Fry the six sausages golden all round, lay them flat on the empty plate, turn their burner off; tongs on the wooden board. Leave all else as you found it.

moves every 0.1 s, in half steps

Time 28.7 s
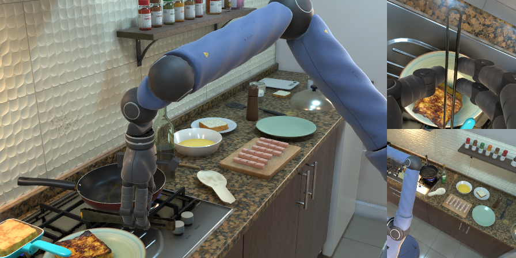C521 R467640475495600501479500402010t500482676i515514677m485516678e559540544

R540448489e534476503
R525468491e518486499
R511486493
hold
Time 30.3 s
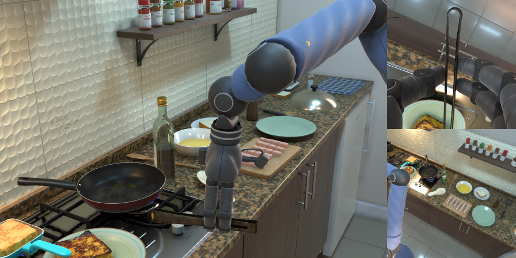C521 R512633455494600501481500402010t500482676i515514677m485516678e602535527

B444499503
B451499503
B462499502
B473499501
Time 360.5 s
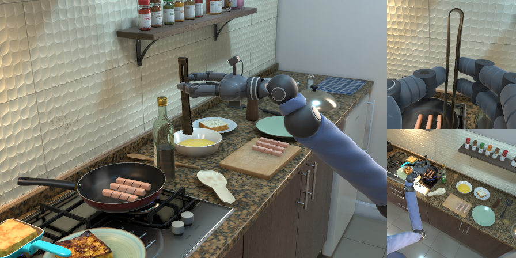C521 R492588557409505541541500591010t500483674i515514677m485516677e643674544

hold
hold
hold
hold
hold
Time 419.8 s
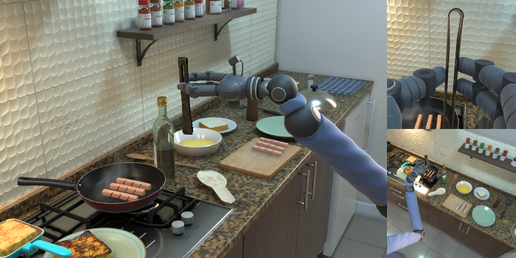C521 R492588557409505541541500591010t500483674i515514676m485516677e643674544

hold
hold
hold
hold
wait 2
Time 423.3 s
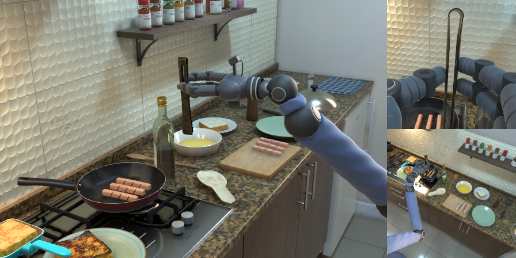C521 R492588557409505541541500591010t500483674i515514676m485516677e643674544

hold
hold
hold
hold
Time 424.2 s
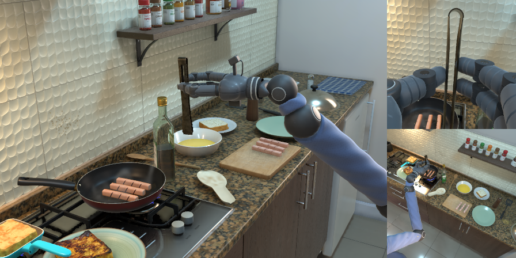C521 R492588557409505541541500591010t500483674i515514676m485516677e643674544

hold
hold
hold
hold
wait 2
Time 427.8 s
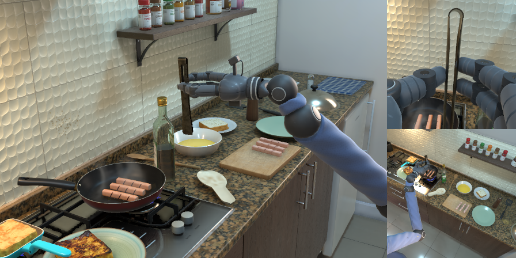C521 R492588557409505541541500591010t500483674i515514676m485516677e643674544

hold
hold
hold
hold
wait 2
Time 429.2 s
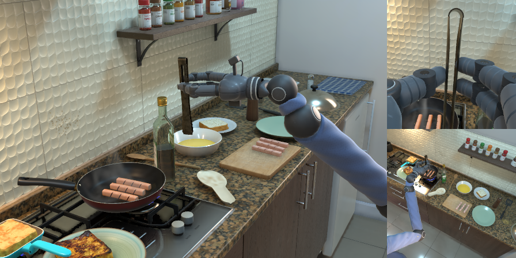C521 R492588557409505541541500591010t500483674i515514676m485516677e643674544

hold
hold
hold
hold
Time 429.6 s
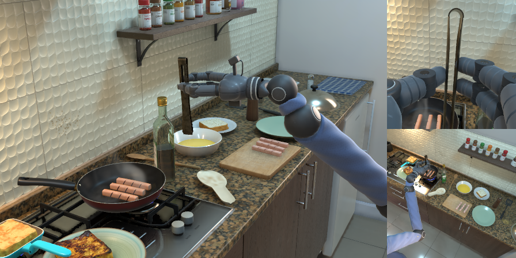C521 R492588557409505541541500591010t500483674i515514676m485516677e643674544

hold
hold
hold
hold
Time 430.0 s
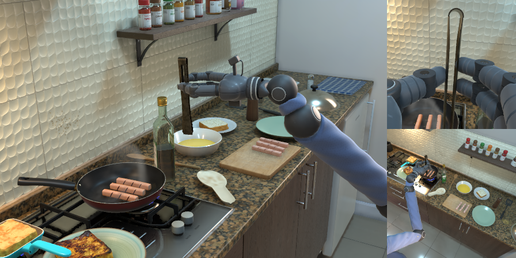C521 R492588557409505541541500591010t500483674i515514676m485516677e643674544

hold
hold
hold
hold
hold
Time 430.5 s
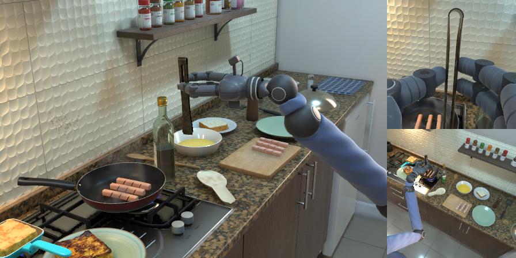C521 R492588557409505541541500591010t500483674i515514676m485516677e643674544

hold
hold
hold
hold
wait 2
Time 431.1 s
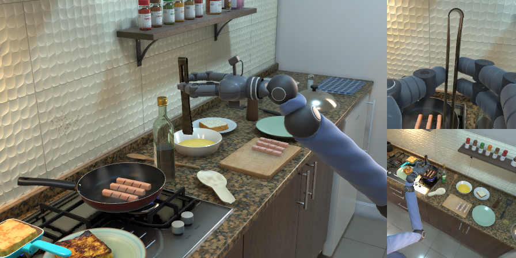C521 R492588557409505541541500591010t500483674i515514676m485516677e643674544

hold
hold
hold
hold
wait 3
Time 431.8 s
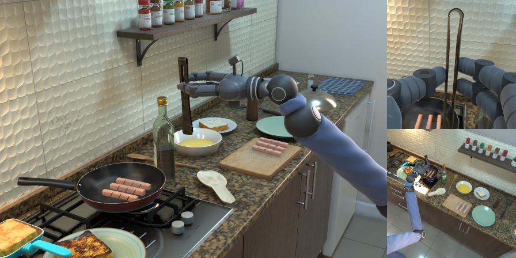C521 R492588557409505541541500591010t500483674i515514676m485516677e643674544

hold
hold
hold
hold
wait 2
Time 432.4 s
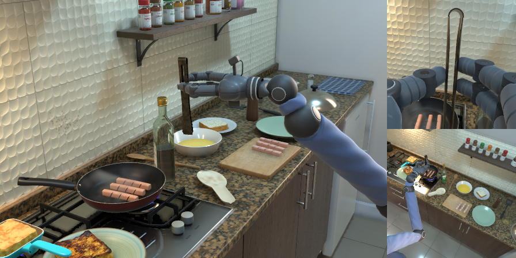C521 R492588557409505541541500591010t500483674i515514676m485516677e643674544

hold
hold
hold
hold
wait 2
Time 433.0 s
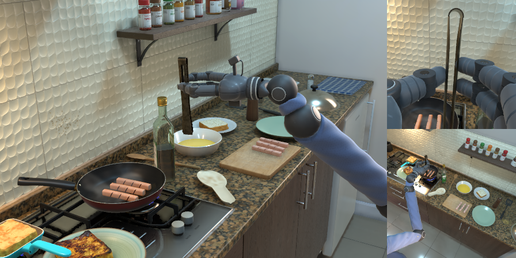C521 R492588557409505541541500591010t500483674i515514676m485516677e643674544

hold
hold
hold
hold
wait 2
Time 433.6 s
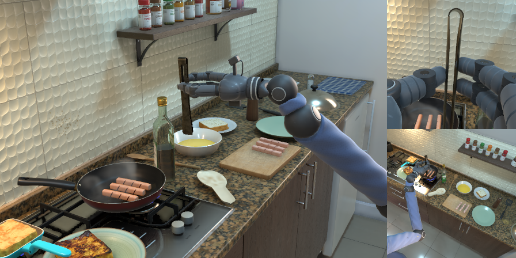C521 R492588557409505541541500591010t500483674i515514676m485516677e643674544

hold
hold
hold
hold
hold
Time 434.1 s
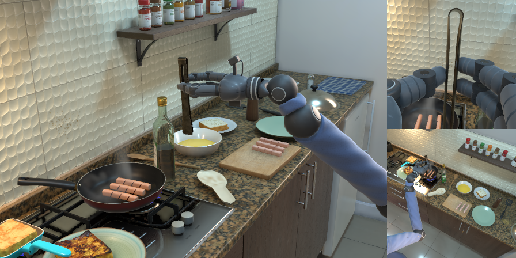C521 R492588557409505541541500591010t500483674i515514676m485516677e643674544

hold
hold
hold
hold
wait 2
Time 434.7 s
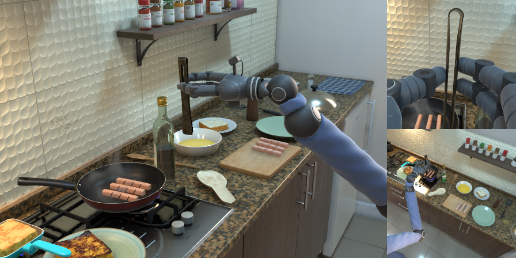C521 R492588557409505541541500591010t500483674i515514676m485516677e643674544

hold
hold
hold
hold
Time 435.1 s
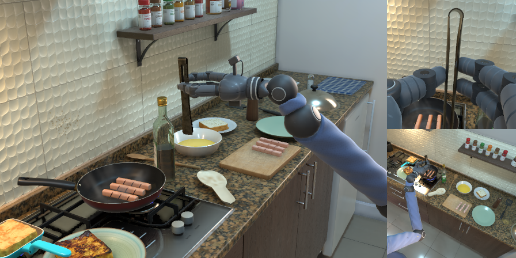C521 R492588557409505541541500591010t500483674i515514676m485516677e643674544

hold
hold
hold
hold
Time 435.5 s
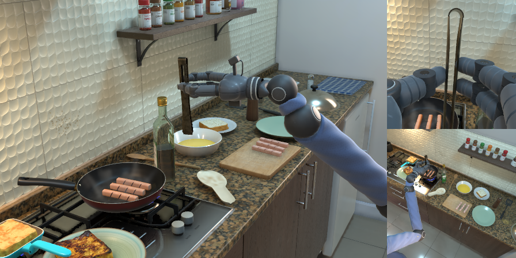C521 R492588557409505541541500591010t500483674i515514676m485516677e643674544

hold
hold
hold
hold
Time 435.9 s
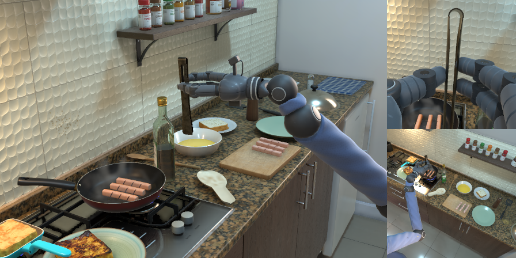C521 R492588557409505541541500591010t500483674i515514676m485516677e643674544

hold
hold
hold
hold
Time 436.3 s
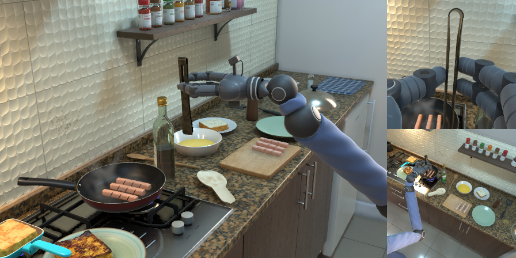C521 R492588557409505541541500591010t500483674i515514676m485516677e643674544

hold
hold
hold
hold
hold
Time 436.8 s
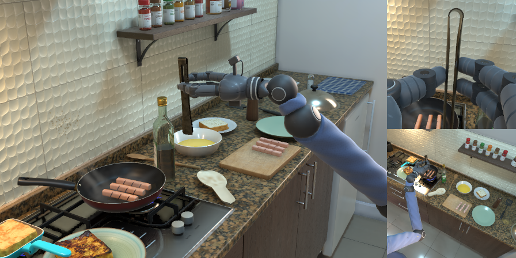C521 R492588557409505541541500591010t500483674i515514676m485516677e643674544

hold
hold
hold
hold
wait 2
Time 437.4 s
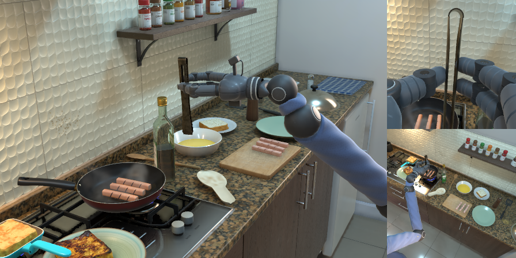C521 R492588557409505541541500591010t500483674i515514676m485516677e643674544

hold
hold
hold
hold
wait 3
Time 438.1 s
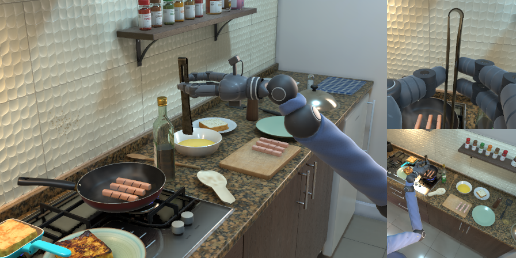C521 R492588557409505541541500591010t500483674i515514676m485516677e643674544

hold
hold
hold
hold
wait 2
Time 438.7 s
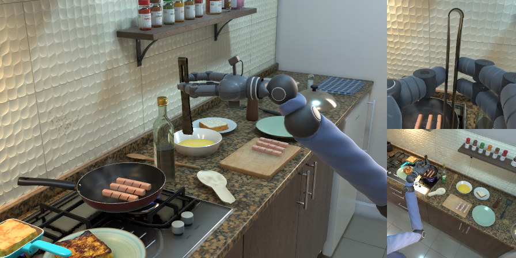C521 R492588557409505541541500591010t500483674i515514676m485516677e643674544

hold
hold
hold
hold
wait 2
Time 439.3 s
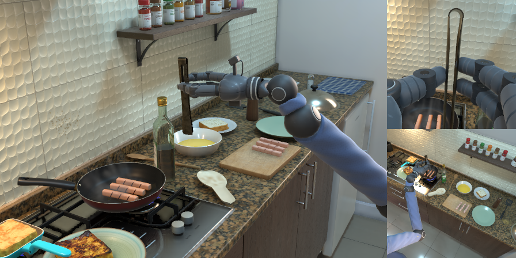C521 R492588557409505541541500591010t500483674i515514676m485516677e643674544

hold
hold
hold
hold
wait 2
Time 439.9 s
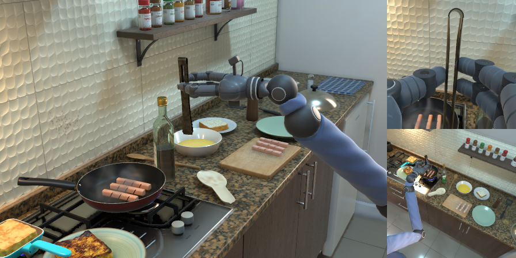C521 R492588557409505541541500591010t500483674i515514676m485516677e643674544

hold
hold
hold
hold
hold
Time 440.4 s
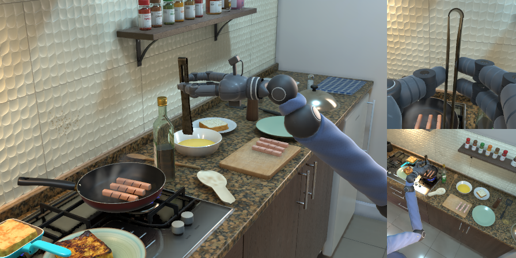C521 R492588557409505541541500591010t500483674i515514676m485516677e643674544

hold
hold
hold
hold
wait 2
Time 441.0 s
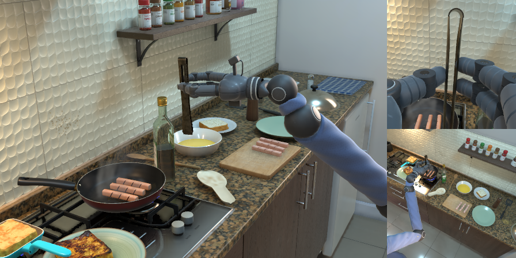C521 R492588557409505541541500591010t500483674i515514676m485516677e643674544

hold
hold
hold
hold
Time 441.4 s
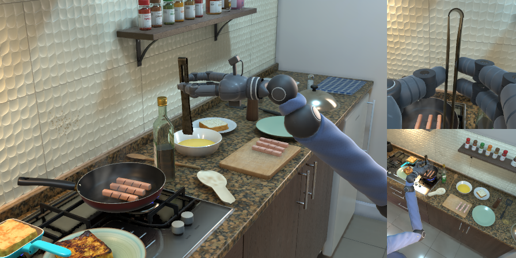C521 R492588557409505541541500591010t500483674i515514676m485516677e643674544

hold
hold
hold
hold
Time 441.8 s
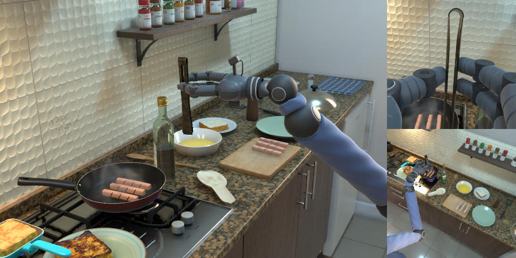C521 R492588557409505541541500591010t500483674i515514676m485516677e643674544

hold
hold
hold
hold
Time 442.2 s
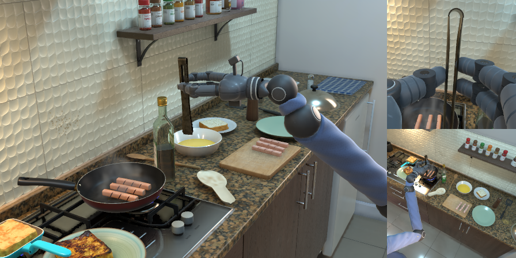C521 R492588557409505541541500591010t500483674i515514676m485516677e643674544

hold
hold
hold
hold
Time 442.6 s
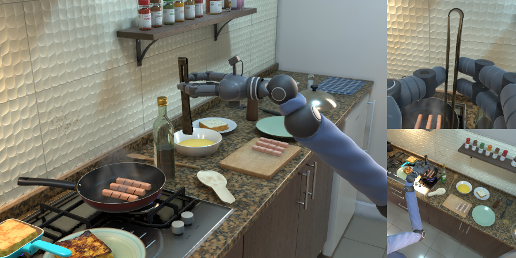C521 R492588557409505541541500591010t500483674i515514676m485516677e643674544

hold
hold
hold
hold
hold
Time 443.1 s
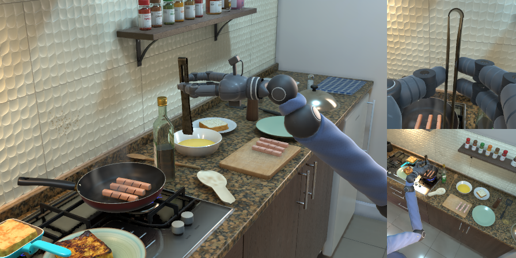C521 R492588557409505541541500591010t500483674i515514676m485516677e643674544

Ri500483492m500485494
hold
hold
hold
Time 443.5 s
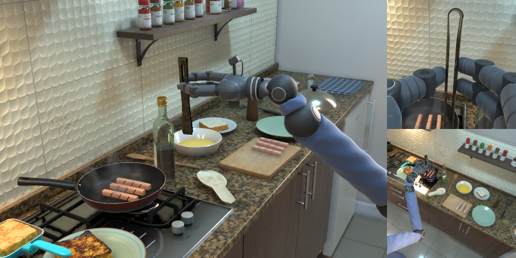C521 R492588557409505541541500591010t500483674i515514676m485516677e643674544

hold
hold
hold
hold
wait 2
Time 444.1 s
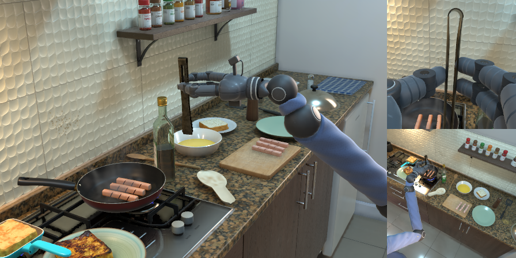C521 R492588557409505541541500591010t500483674i515514676m485516677e643674544

hold
hold
hold
hold
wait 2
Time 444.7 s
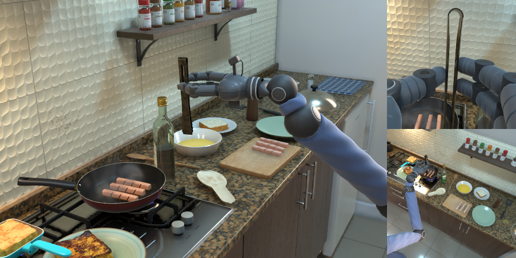C521 R492588557409505541541500591010t500483674i515514676m485516677e643674544

hold
hold
hold
hold
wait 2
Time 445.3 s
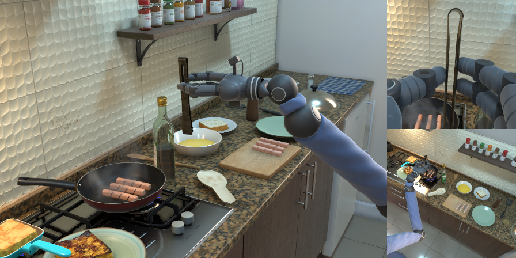C521 R492588557409505541541500591010t500483674i515514676m485516677e643674544

hold
hold
hold
hold
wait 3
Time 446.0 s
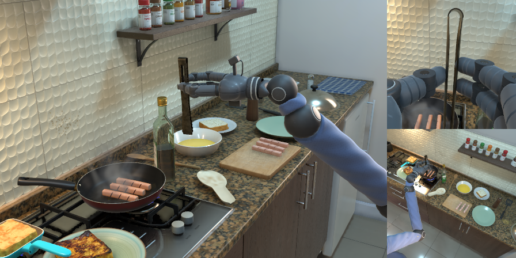C521 R492588557409505541541500591010t500483674i515514676m485516677e643674544

hold
hold
hold
hold
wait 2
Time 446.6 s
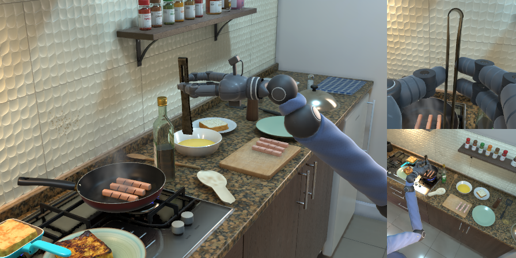C521 R492588557409505541541500591010t500483674i515514676m485516677e643674544

hold
hold
hold
hold
hold
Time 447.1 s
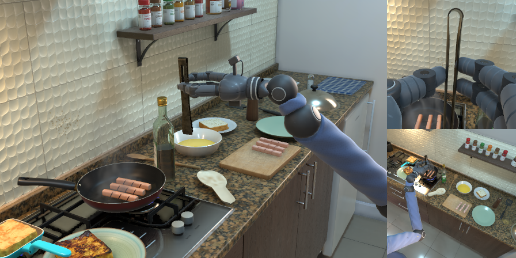C521 R492588557409505541541500591010t500483674i515514676m485516677e643674544

hold
hold
hold
hold
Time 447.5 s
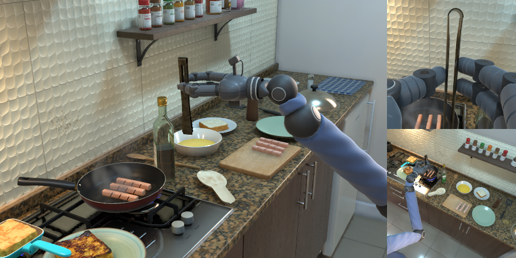C521 R492588557409505541541500591010t500483674i515514676m485516677e643674544

hold
hold
hold
hold
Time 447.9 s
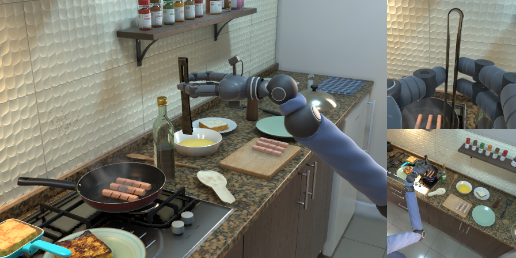C521 R492588557409505541541500591010t500483674i515514676m485516677e643674544

hold
hold
hold
hold
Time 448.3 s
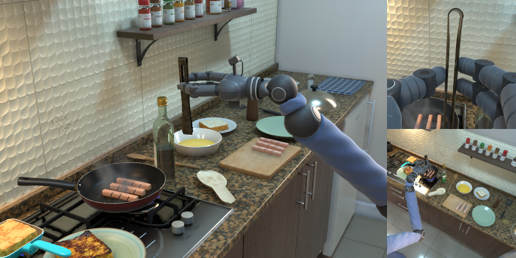C521 R492588557409505541541500591010t500483674i515514676m485516677e643674544

hold
hold
hold
hold
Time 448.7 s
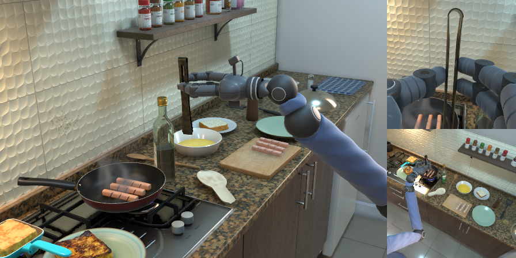C521 R492588557409505541541500591010t500483674i515514676m485516677e643674544

hold
hold
hold
hold
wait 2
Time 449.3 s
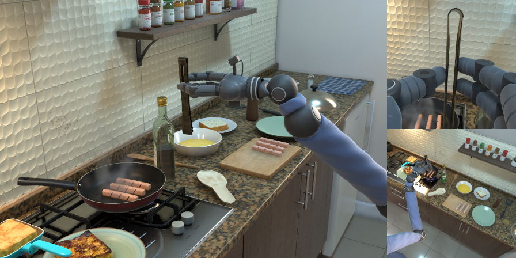C521 R492588557409505541541500591010t500483674i515514676m485516677e643674544

hold
hold
hold
hold
hold
